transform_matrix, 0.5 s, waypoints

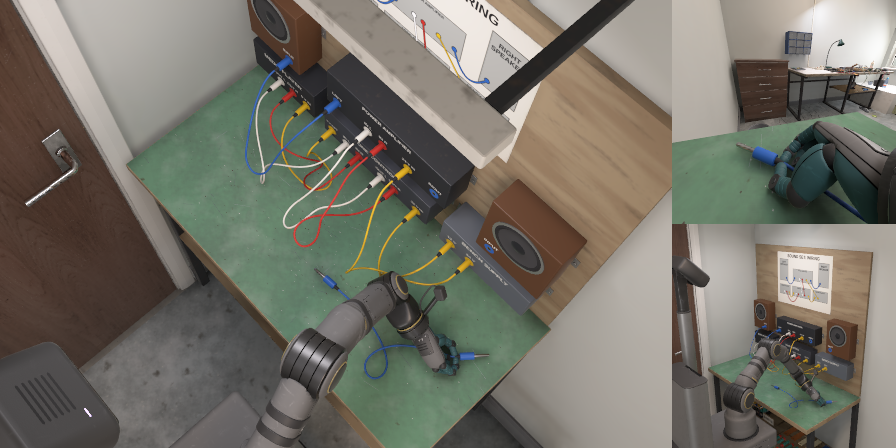R 540 -52 -2, 53 -43 -73, -63 -78 0, 0, tips 15 32 89, 16 44 91, 5 37 60. Base. Camera 109 -168 1593, 26 28 -92, 74 -67 0
matrix: 0.568 -0.629 0.531 0.540 -0.463 -0.777 -0.426 -0.052 0.681 -0.004 -0.733 -0.002; gripper: 0.000; thumb: 0.015 0.032 0.089; index: 0.016 0.044 0.091; middle: 0.005 0.037 0.060
base: 0.000 0.000 0.000

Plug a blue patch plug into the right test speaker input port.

matrix: 0.568 -0.629 0.531 0.534 -0.462 -0.778 -0.426 -0.043 0.681 -0.003 -0.733 0.032; thumb: 0.015 0.039 0.086; index: 0.017 0.037 0.088; middle: 0.005 0.037 0.056
